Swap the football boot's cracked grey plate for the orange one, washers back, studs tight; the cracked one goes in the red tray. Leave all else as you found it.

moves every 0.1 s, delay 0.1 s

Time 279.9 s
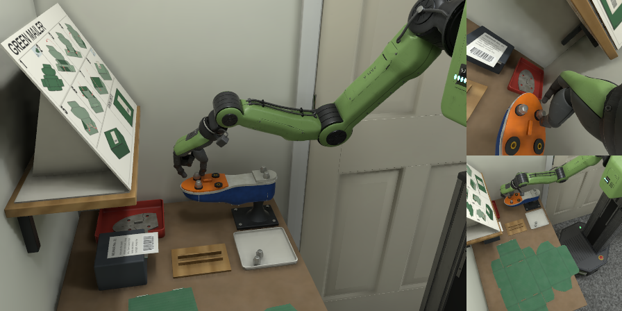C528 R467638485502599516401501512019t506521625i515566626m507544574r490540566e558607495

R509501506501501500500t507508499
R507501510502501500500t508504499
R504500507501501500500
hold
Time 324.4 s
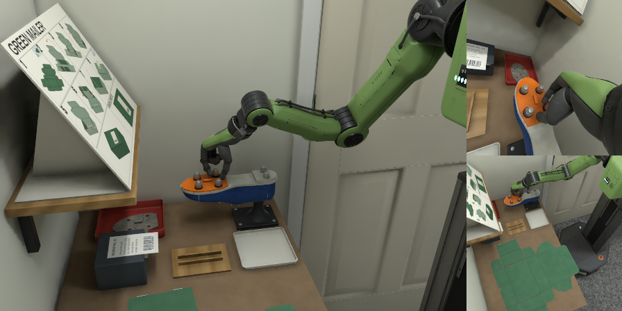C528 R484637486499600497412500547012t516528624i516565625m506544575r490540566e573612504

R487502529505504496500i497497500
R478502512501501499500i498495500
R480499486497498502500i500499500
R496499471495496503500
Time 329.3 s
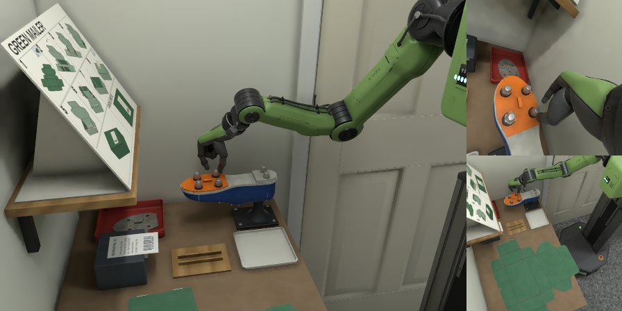C528 R480638494501600501413501550015t509525624i515566626m506544574r490540566e568609506

R520498479497497502500t512507500
R523501504501501499500t504503500
R514501524504504498500t500501500
R495501529505505497500t499500500i499500500
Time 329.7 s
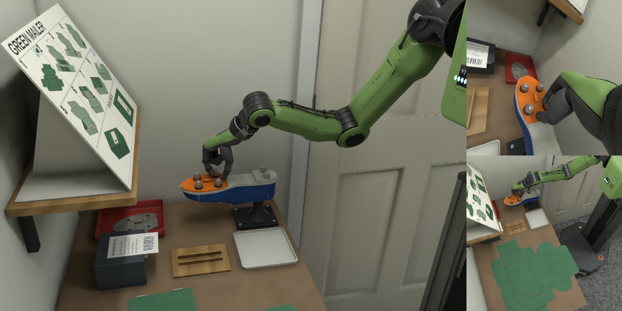C528 R485637486498600498411500547012t516528624i516566625m506544574r490540566e573612505

R482504523
R478500499499499500500i500498500
R486499476496496502500
R504498470495496503500
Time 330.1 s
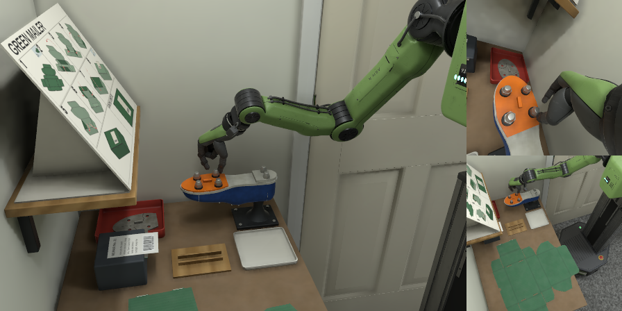C528 R480638494501600502413500550015t510525624i515566626m506544574r490540566e568609506

R520498478497498503500t512507500
R523501503501501500500t504503500
R514500525505504497500t500501500
R495501529505505496500t499500500
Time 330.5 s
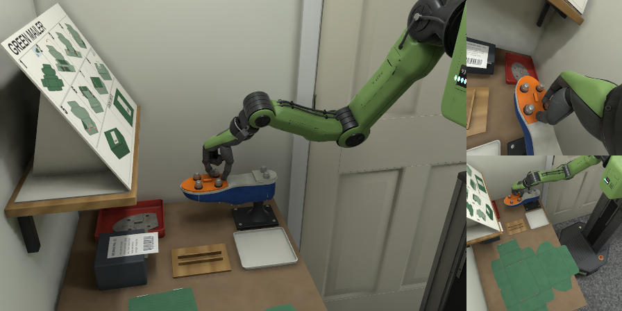C528 R485638486498600498411499547012t516528624i516566626m506544574r490540566e573612505

R481504523503504497500
R477500499499499501500
R486499476496496503500
R505498470495496503500
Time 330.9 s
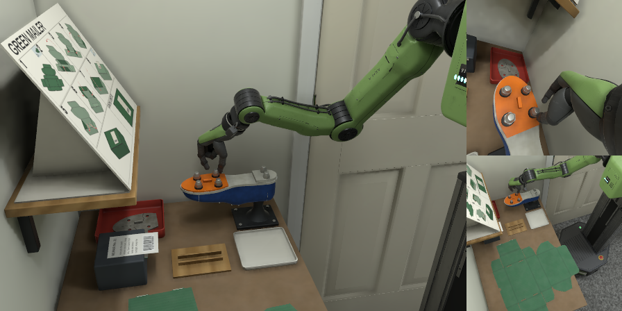C528 R480638494501600502413501550015t509525625i515566626m506544574r490540566e568609506

R520498478497497503500t513507500
R523500503501501500500
R514500524504505497500t501501500
R495501529505505496500t499499500
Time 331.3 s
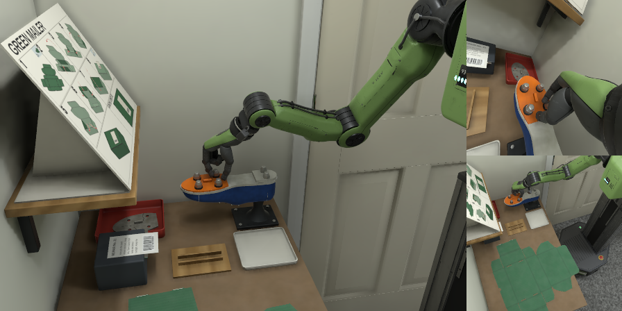C528 R485638487498600498411499546011t516528624i516566626m506544574r490540566e573612505

R481504522
R477500499499499501500
R486499476495496503500t500501500
R505498471495496503500t506506500
